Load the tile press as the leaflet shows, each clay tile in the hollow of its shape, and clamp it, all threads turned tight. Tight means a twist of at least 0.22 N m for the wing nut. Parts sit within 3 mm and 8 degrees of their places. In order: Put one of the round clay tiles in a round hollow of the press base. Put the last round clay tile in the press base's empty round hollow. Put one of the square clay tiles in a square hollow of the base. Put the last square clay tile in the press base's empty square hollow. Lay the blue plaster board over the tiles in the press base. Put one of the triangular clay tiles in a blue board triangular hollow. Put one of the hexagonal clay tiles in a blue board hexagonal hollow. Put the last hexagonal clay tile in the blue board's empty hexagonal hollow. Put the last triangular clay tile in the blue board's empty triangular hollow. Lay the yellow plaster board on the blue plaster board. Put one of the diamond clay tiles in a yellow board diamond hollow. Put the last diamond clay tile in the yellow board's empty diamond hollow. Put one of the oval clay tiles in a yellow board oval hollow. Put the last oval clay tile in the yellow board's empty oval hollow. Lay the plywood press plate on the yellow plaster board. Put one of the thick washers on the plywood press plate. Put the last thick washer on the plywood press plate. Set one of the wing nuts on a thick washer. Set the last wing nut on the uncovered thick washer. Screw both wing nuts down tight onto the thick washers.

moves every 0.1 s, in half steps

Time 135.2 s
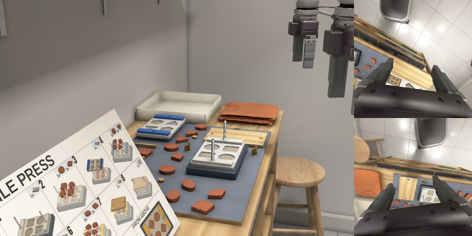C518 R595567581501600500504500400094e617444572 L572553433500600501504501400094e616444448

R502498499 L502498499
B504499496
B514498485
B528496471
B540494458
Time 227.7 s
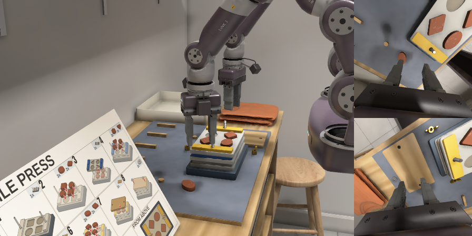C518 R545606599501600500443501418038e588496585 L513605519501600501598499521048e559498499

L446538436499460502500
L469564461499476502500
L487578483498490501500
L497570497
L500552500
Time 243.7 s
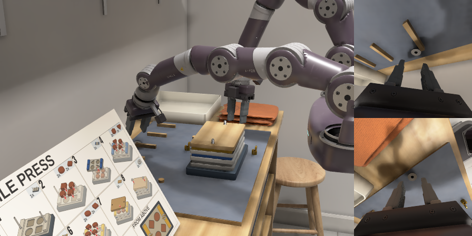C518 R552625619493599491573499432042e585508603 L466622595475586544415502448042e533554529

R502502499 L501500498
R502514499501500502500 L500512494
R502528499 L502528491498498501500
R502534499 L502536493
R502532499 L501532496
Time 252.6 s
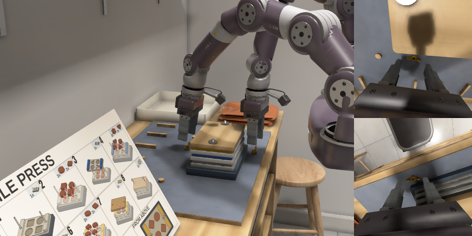C518 R559622567501600499454500411050e584499569 L508621578487599506461500408057e551523533

R503530495502502499500 L499530498
R501538498502502499500 L499538498499498498500
R501534498 L499532498
R504520499 L501522498
R504506499500500500483 L502508499500500500476
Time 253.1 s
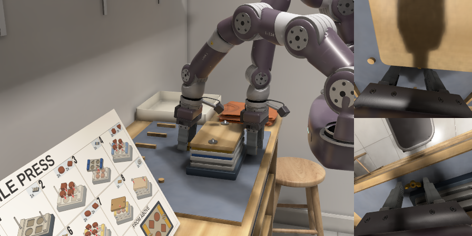C518 R560631566501600500453501412050e577506568 L507629578489599505462500408057e549529534

R501500498
hold
hold
L501494498
L501480498500500500493
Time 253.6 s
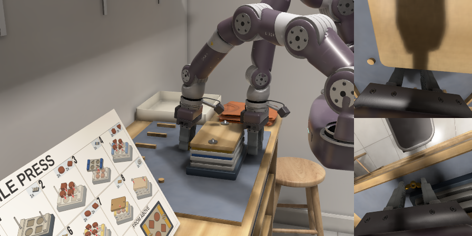C518 R560631566501600500453501412039e577506568 L507629578489599505462500408039e549529534

R502496499 L503462495500500500504
R502482499 L507434480500498500500
R502462499 L515408461500496500500
R501432498 L523396444500496500500
R498406499500498500500 L527398431500496500500
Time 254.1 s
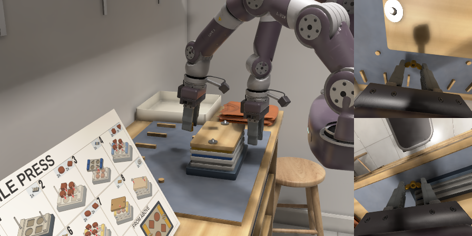C518 R559620566501600500453500412039e583500568 L510608569488599506464501407039e554513526

R492392502500496500500 L535418412498494499500
R481396505500494500500 L539446399498492499500
R457422509501490498500 L538476399498492499500
R433454513501484498500 L535496406498492499500
R425486515502484499500 L529508420498494499500
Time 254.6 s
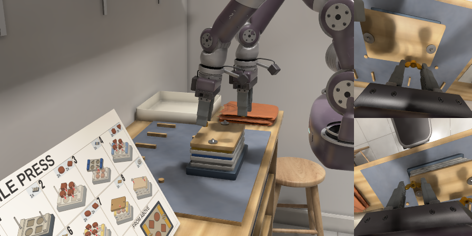C518 R548600569501600500462500408039e594490571 L519599544488599505470501405039e565497509

R427502515501486502500 L525510431499496498500
R443512513501490502500 L523510444
R459514509501494502500 L520508458498498501500
R481508505501496502500 L510504477498498501500
hold
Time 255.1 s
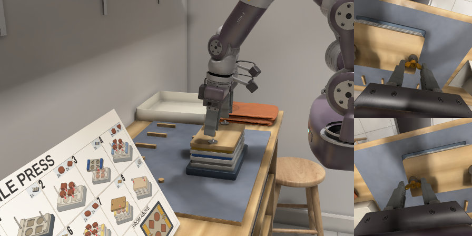C518 R537603571501600500468500405039e584495572 L523602533488599504472500404039e568494503

hold
hold
R501500498 L502500499
R501502498499500496500 L504502499499500498500
R502506499497500495500 L504506501499500496500
R502508499 L502508501499500496500
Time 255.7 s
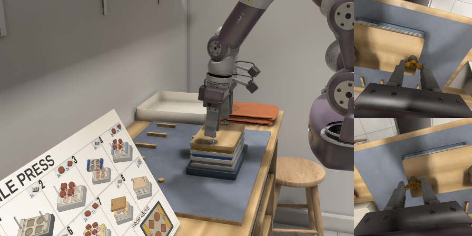C518 R537604571503600499468500405039e583496572 L523603533490599503472500404039e567495503

R502508499 L502508499
R504506499 L504506499
R504506499 L504506499
L502504499
hold
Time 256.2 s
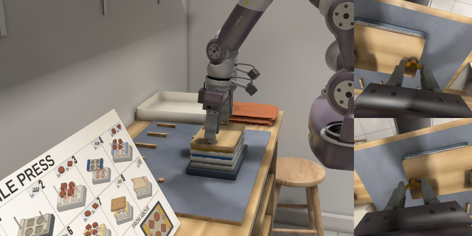C518 R537606571503600498468499405039e582496572 L523605534490599503472500404040e566496504

R502498499 L502498499
hold
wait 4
R501498498500502500500
R501498498501514498500
R501498498499526498514 L502498499500500500514
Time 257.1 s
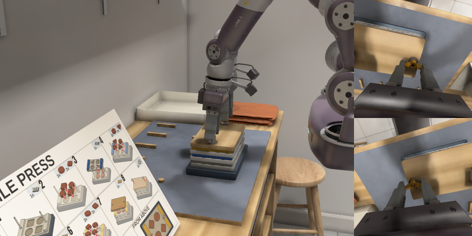C518 R537606571504600498462500407040e582496572 L523605534490599503472500404039e566496504

R501498498500522500500
hold
hold
R502500499500494500500 L502500499500506500500
R501498502500472500500 L504498499496542499500
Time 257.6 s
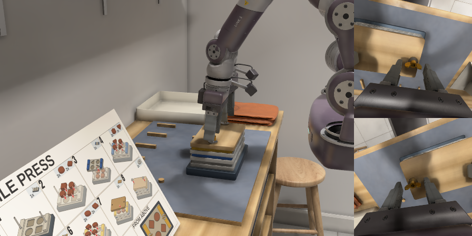C518 R537606571504600498460500408053e582496572 L523605534491600503467500406053e566496504

R501496502501448502500 L506496498493580498500
R500494500501436502500 L506494498491598496500
R500496500501434502500 L506494498491600496500
R500496500501432502500 L504496499493604498500
R500498500501432502500 L502498499495602497500
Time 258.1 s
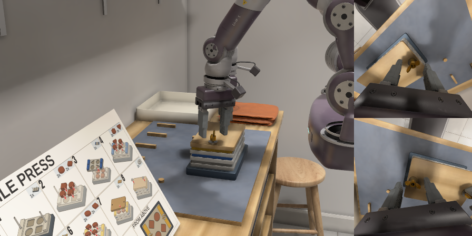C518 R537605571503600500518499402053e582496572 L524604533496600502405497469053e565496504

R502498499502432501500 L502498499495602495500
R502498499502434501500 L502498499495602495500
R502498499501434502500 L502498499497602497500
R502498499501446502461 L502498499497602497461
R502498499501508502500 L502500499497602497500
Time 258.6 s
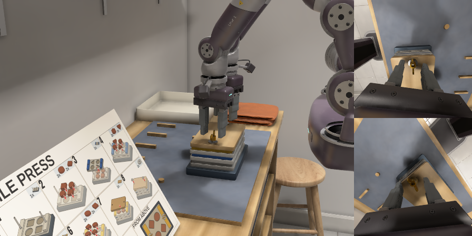C518 R537605571501600501565500424036e583496571 L524604533501600500419501559027e563496505

R502500499500574500500 L502500499499600498500
R502500499500606500500 L500498500500598500500
R502500499498612501497 L499498498500598500497
R502498499498612501500 L500498500500598500500
R502498499498604501540 L502498499500590500540
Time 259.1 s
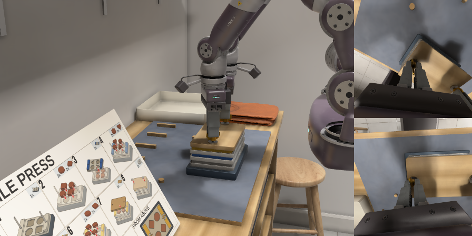C518 R537605571502600500475501403012e583496572 L524604533501600499497501600012e563497506

R502498499500550500540 L502498499501542502540
R502498499500494500540 L502498499501490502536
R501498498500464500511 L502498499500464500500
R502498499500458500500 L502498499500460500500
R502500499500458500500 L502500499500460500500
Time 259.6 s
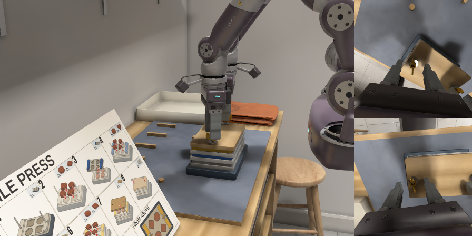C518 R537605571502600500485500401053e583496572 L524604533501600499485501599053e563497506

R502500499500454500500 L502500499500454500500
R502498499500428500500 L502498499500426500500
R502498499502398499500 L502498499501396502500
R502498499502382501500 L502498499501382502500
R502498499501380502500 L502498499500382500500
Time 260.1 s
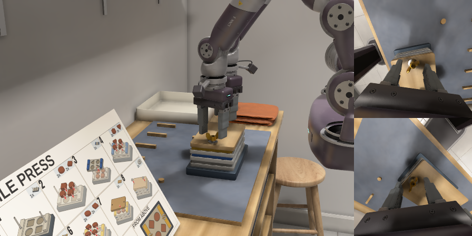C518 R537605571501600501563501423053e583496571 L524604533501600500416501555053e563497505

R502498499500380500500 L502498499500380500500
R502500499502380499500 L502498499501378502500
R500500500502380499500 L502498499501380502500
R502498499502384499500 L502498499500386500500
R502498499502412499500 L502500499500414500500
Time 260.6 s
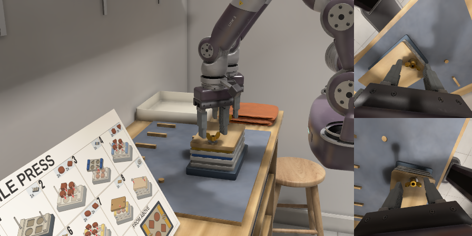C518 R537605571500600501598500519053e584496571 L524604533500600500412501452053e563496505

R502498499500442500500 L500500500500440500500
R502498499500458500500 L502498499500456500500
R502498499501460502500 L502498499501460502500
R502498499501460502500 L502498499501462502500
R502498499500456500500 L502498499502456499500
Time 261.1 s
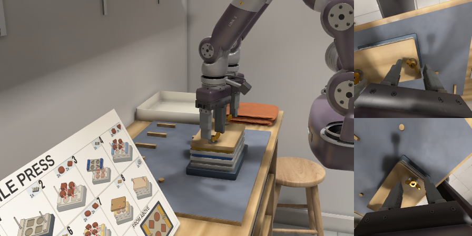C518 R537605571499600501582500557053e584495571 L524604533500600501439500421053e563496505

R500498500500428500500 L502498499502428499500
R500498500500414500461 L500498500500414500461
R502498499500482500500 L502500499500482500500
R502500499500570500500 L502500499500568500500
R502500499500612500500 L502498499500612500500
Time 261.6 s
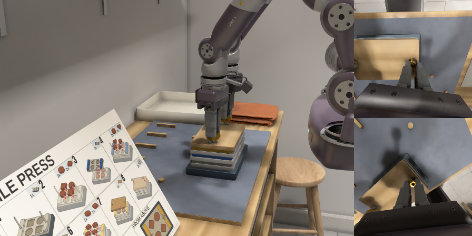C518 R537605571499600501580500560014e584496572 L524604533500600501443501418014e563496505

R502500499500620500500 L502498499500622500500
R502500499500620500500 L502498499500622500500
R501498498498622501500 L502498499500622500500
R501498498498622501500 L502498499500622500500
R502498499500618500500 L501498498500616500500
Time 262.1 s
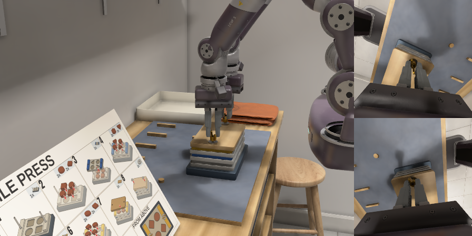C518 R537605571501600501589500455014e583496571 L524604533501600501401501516014e563497505

R502498499500590500500 L501498498500590500500
R502498499500560500500 L501498498500560500500
R502498499500544500500 L500498500498544501500
R502498499500540500500 L500498500498538501500
R502498499501538502500 L500498500501538502500
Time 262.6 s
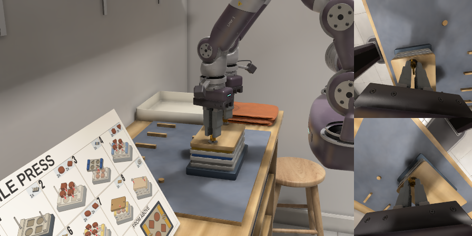C518 R537605571501600501555500416014e583496571 L524604533501600500422501562014e563497505

R501498498501544502500 L502498499502546501500
R501498498498574501500 L502498499500574500500
R502500499498604501500 L500498500500602500500
R502500499498616501500 L500498500500616500500
R502498499498612501500 L502498499500612500500
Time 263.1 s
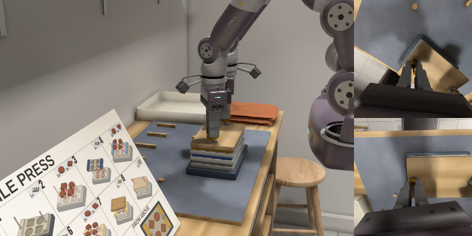C518 R537605571501600500476500403014e583496572 L524604533501600499493501600014e563497505

R501498498500572500500 L502498499500572500500
R501498498500526500500 L502498499500526500500
hold
R502498499
R502498499500504500500 L502498499500502500500
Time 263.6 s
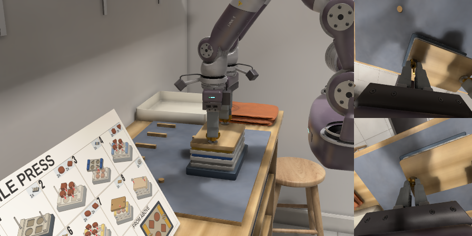C518 R537605571502600500455501410014e583496572 L524604533501600499515501599014e563497505

R502498499500532500500 L502498499500508500500
R502498499498562501500 L502500499502516499500
R502498499499578502500 L502500499502520499500
R502498499501566502539 L504498499502510501539
R502498499500496500500 L504498499501460502500
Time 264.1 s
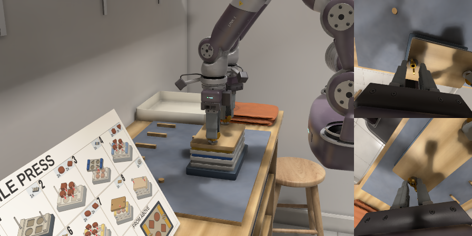C518 R537605571501600499419500442038e583496572 L525604533500600501522499598047e563497505

R502498499500422500500 L502498501500410500500
R500498500500386500500 L501500502500384500500
R500500500500378500500 L500500500501378502500
R502500499502380499500 L502498499501380502500
R502498499502380501500 L502498499500380500500
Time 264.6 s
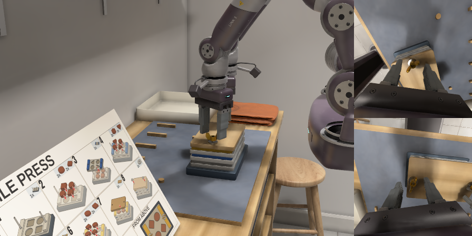C518 R537605571501600500509500400053e583496572 L524604533500600501425499566053e563496505

R502498499500380500500 L502498499500380500500
R502498499500378500500 L502498499501378502500
R502498499502380499500 L502498499501380502500
R502498499502378501500 L501498498500378500500
R502498499502380499500 L501498498502380499500
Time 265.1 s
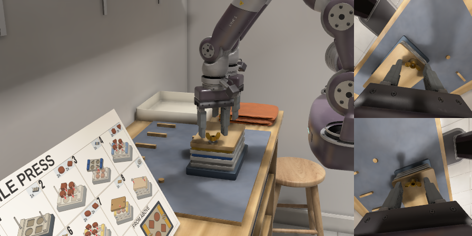C518 R537605571500600501594500465053e583496572 L524604533499600500408499461053e563496505

R502498499502378499500 L502500499502378501500
R500498500500380500500 L502500499500380500500
R502498499500396500461 L502498499500396500461
R502500501500470500500 L502498499500478500500
R502500499500550500500 L502498499500564500500
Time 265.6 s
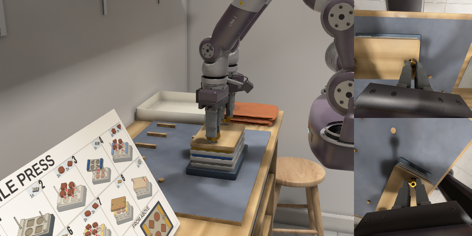C518 R537605572500600501595500531014e584496572 L524604533499600500449499414014e563497505

R502498499500590500500 L502498499500606500500
R502498499501598502500 L502500499500616500500
R502498499501598502500 L502500499500616500500
R502498499498598501500 L502498499500616500500
R502500499498598501500 L502498499498616501500
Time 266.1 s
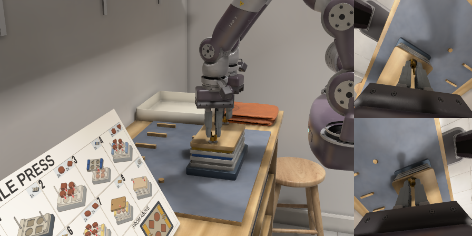C518 R537605572501600501583500445014e583496572 L524604533499600501400499503014e563496505

R502500499498598501500 L502498499498616501500
R502498499500598500500 L502498499500616500500
R502498499500598500500 L502498499499616498500
R501498498498598501500 L502498499500616500500
R500498500498598501500 L502498499500616500500
